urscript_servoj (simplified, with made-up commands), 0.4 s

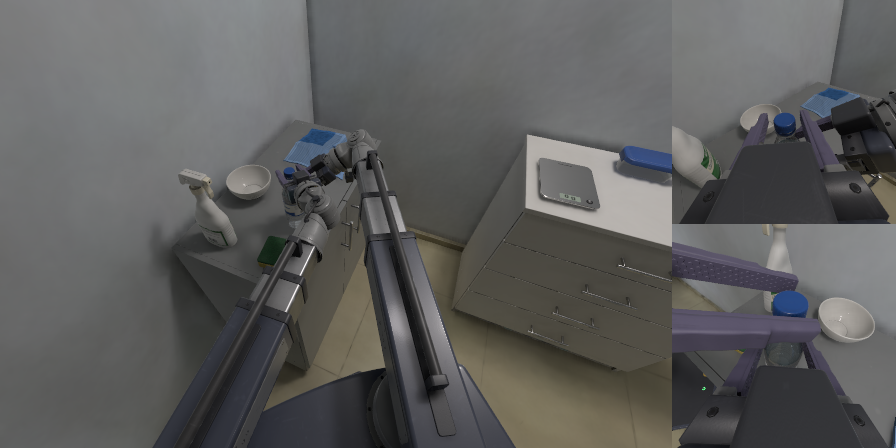R joints 16 96 96 56 -94 -93, 657 -140 142, 16 81 -56, 98 -19 0, 56. L joints -41 47 52 -70 -47 76, 657 -140 215, 96 7 -25, 7 -100 0, 46. Torso joints 586. Camera 32 -30 733, 60 -24 -77, -37 -93 0
right: servoj([0.2790, 0.096, 0.096, 0.9741, -1.6404, -1.6193])
right: rq_move(78)
left: servoj([-0.7122, 0.047, 0.052, -1.2171, -0.8182, 1.3215])
left: rq_move(107)
set_torso([0.586])

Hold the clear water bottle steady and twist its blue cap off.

right: servoj([0.2785, 0.096, 0.096, 0.9741, -1.6395, -1.6188])
right: rq_move(93)
left: servoj([-0.5807, 0.028, 0.032, -0.8784, -0.4175, 0.9180])
